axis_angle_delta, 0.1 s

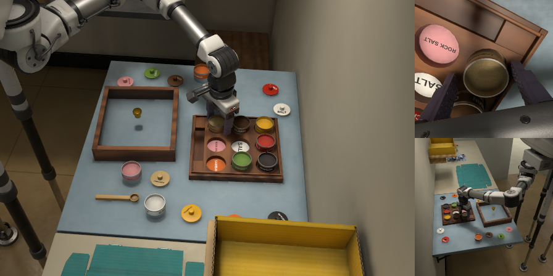R 727 -44 42, 0 0 -100, -50 87 0, 70. Base. Camera 573 -954 1026, 9 65 -75, 99 -11 2

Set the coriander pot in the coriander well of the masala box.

position: 0.0 0.1 1.8; rotation: -0.89 0.21 0.39 0.2; gripper: 7.0
base: 0.0 0.0 0.0
